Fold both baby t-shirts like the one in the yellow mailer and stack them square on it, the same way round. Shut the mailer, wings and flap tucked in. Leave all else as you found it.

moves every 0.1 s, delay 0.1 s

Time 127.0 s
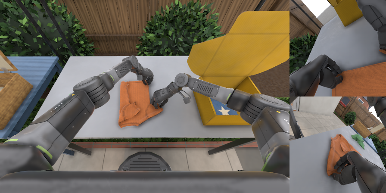C555 R521652339495600499403495477008t515534625i521558625m504555625r487556622l472556610e599585296 L505652386498600500407498463005t516464624i521446625m504442625r488446622l472443609e453581312 E500554

Rt500505500i500496500m500495500r500495500l500494500 Li500504500m500504500r500506500l501505500e495498501
Rt500505500i500496500m500495500r500494500 Lt500497500i500506499m500504500l501505500
Rt500505500i500495500m500495500 Lt500496500i500506498m500505500
R500501499t500507500i500495500 Lt500495500m500505500
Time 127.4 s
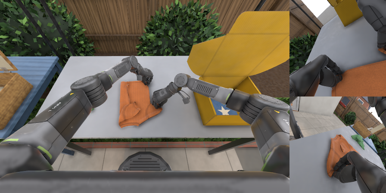C555 R520652339494600499403494477000t515538625i521554625m504550626r487549622l472549610e599585296 L504652385498600500407498462000t515462624i521448626m504447625r488452622l473449609e452580312 E500554

Rt500508499i500494499m500499499 Lt500499500i500503499m500505500l500501500
Rt500506498i500498499m500497499 Lt500497499m500501499
Rt502519493i499492497m500493497 Lt501484494i499510496m501505497
Rt503529486i498487494m501489495 Lt503472488i498517493m501507496
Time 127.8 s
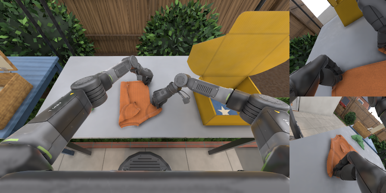C555 R520652339494600499403494477000t515540626i521549625m504550626r487547622l472549610e599585296 L504652385498600500407498462000t515462625i522448626m504449626r488452622l473451609e452580312 E500554

Rt504536482i498484492m501488494 L498501498t504465483i497521491m501510495
hold
hold
hold
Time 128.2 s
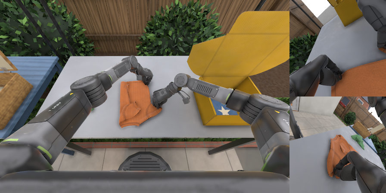C555 R520652339494600499403494477000t513543624i521549625m508547625r487547622l472549610e599585296 L504652385498600500407498462000t514460625i520448626m504449625r488452622l472451609e451580312 E500554

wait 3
R499496498500501499500t504533483 L498499498500500499500
R498491498500501498500 L498496498500501498500
R496487499500501498500 L497494498501501497500
R494485499500502498500 L496493498501501497500
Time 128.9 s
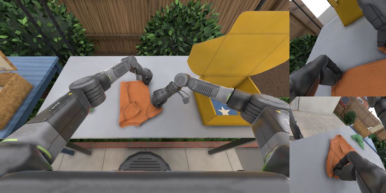C555 R520651338495600499403495478000t515544625i522550625m508548626r487547622l472549610e599584296 L504652385499600500407499463000t514459624i522449626m504449626r488452622l472451609e450580312 E500554

R491484498 L495492498501501497500
R490484498501502498500 L495492498501501497500
R488484498501502498500 L494492498501501497500
R487486498500502498500t500504498i499498499m496502499r500504500l500504500 L493493498501502496500
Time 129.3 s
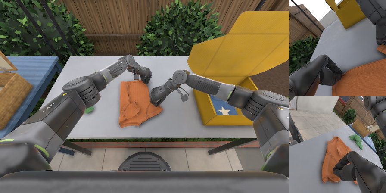C555 R518646338497600499402497480000t515544625i522550626m508548626r487547622l472549610e599582298 L503649385503600501407503464000t514459624i522449626m504449626r488452622l472451609e444581312 E500554

R485486498500503497500 L493493498502503495500
R483488498501504495500t500506498i499497499m497501499r500503500 L492494498502503495500
R481489498501504494500t502516494i499491496m500497498 L491494499502502495500
R480491497501504494500t502512496i499492497m500497499 L492494498501502495500
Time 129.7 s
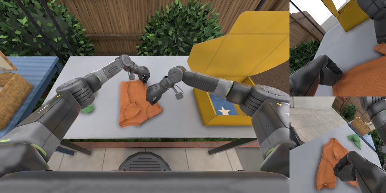C555 R512639337503600500401503485000t514543624i521552626m504550625r487551622l472552610e596579301 L500647385510599503406510468000t514459624i522449626m504449626r488452622l472451609e438582311 E500554

R480491498501504495500t501504499i500497499m500499500e484491513 L491496498501502495500
R481493498501503496500t501501499i500498499m500500499e484491512 L492496499502502495500
R481494498500503496500t501500499i500498499m500500499 L492496499502502496500
R482495498500503497500 L493496498501502497500
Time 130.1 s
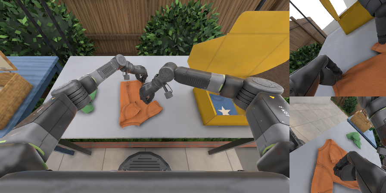C555 R504636337511599501401511490000t514544624i521552626m504550625r487551622l472553610e590575306 L497645385517598505406518471000t514459624i522449626m504449626r488452622l473451609e434584310 E500554

R489497498t501504498i500497499m500499500 L495498498
R497498499501500499500t501504499 L498499499500501499500
hold
hold
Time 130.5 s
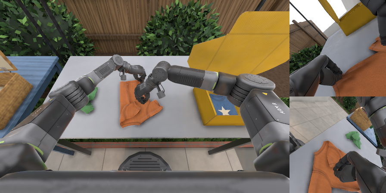C555 R499635337514599501401514493000t514543624i522552626m504550625r487551622l472553610e586574308 L495645385520598506406521473000t514459624i522449626m504449626r488452622l473451609e433585309 E500554

hold
hold
hold
L501499498
hold
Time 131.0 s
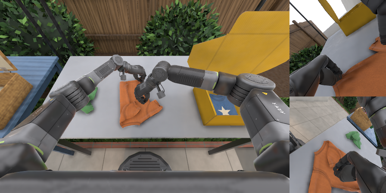C555 R499635337514599501401514493000t514543624i522552626m504550625r487551622l472553610e586574308 L495645385520598506406521473000t514459624i522449626m504449626r488452622l473451609e433585309 E500554

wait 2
Rt500503499i500498500
R503499499500500501500t500500499i500501500m500502500r500502500l500502500
R509500500500499502500t500489500i501510501m500507500r500512501l499510501 L500498499
R514501500500498503500t500478501i501520500m499519502r500523501l498518501
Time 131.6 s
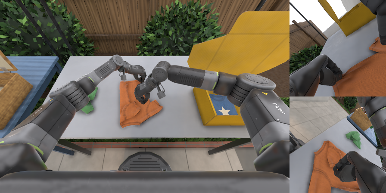C555 R499635337514599501401514493000t514543624i522552626m504550625r487551622l472553610e586574308 L495645384520598506406521473000t514459624i522449626m504449626r488452622l473451609e433585309 E500554

R516502501499497504500t500476501i500525500m500520501r501518500l500519500
R517503501499497504500t500482500m501514499r501509499l501512499
R519504502500497504500m501510499r500507499l502508499
R519504501500496505500i499503499l501506499
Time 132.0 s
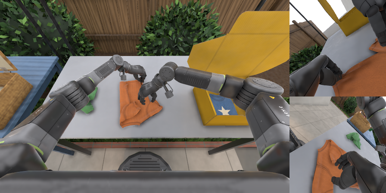C555 R506636337508600501401508489037t514520625i522574626m504570626r488571622l472573610e592576305 L495645384520598506406521473000t514459624i522449626m504449626r488452622l473451609e433585309 E500554

R519506501499496505500t501499500
R519507501499496505500t501501500i499500499m500502500
R518508501499496504500
R516508501499497504500
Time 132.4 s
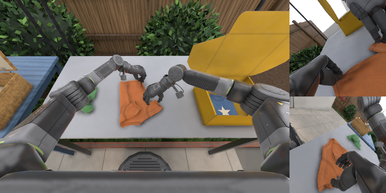C555 R514639338501600500401501483045t515517624i521577625m504576625r488577622l473578609e598579300 L495645385520598506406521473000t514459624i522449626m504449626r488452622l473451609e433585309 E500554

R514509501500497503500
R512510501500497502500
R510509500500498502500
R508507500
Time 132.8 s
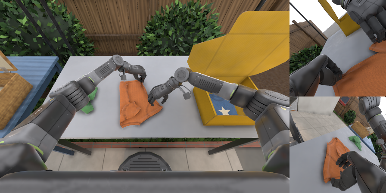C555 R520643339496600499402496478044t515518624i521576625m504576625r487577622l473579609e600581297 L495645385520598506406521473000t514459624i522449626m504449626r488452622l473451609e433585309 E500554

R504503499500499501500
hold
hold
hold
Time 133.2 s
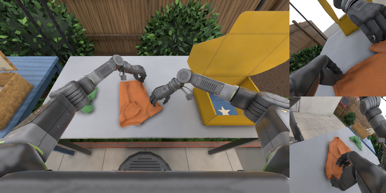C555 R522645339494600499403494477044t515518624i521576625m504576625r487577622l473579609e601583296 L495645385520598506406521473000t514459624i522449626m504449626r488452622l473451609e433585309 E500554

hold
R499502499500501499500
R498505498
R498508498500502499500e498500502
R498509497500502499500
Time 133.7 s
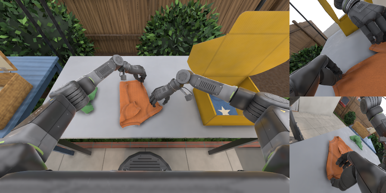C555 R522647339495600499403495478044t515518624i521576625m504576625r487577622l473579609e601583296 L495645385520598506406521473000t514459624i522449626m504449626r488452622l473451609e433585309 E500554

R498509497500502499500
R497510497500502499500
R497509498501502499500
R498507498501502499500
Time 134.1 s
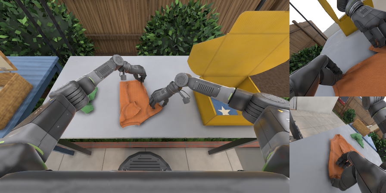C555 R521651338497600499402496481044t515518624i521576625m504576625r487577622l473579609e600584296 L495644384520598506406521473000t514459624i522449626m504449626r488452622l473451609e433585309 E500554

R499503498
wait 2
R499501499t501503500i500498500m500497500r500497500l500497500
R498501498t500505500i500496500m500495500r500495500l500495500
R497501498r500495500l500495500
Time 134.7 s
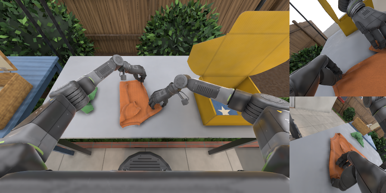C555 R521652338497600500402497483043t515517624i521576625m504576625r487576622l473578609e600584296 L495644385520598506406521473000t514459624i522449626m504449626r488452622l473451609e433585309 E500554

R497501498i500496500m500495500r500495500l500495500
R497501498t500504500i500496500m500495500r500495500l500495500
Rm500495500r500495500l500495500
R498501499i500496500m500495500r500495500l500495500
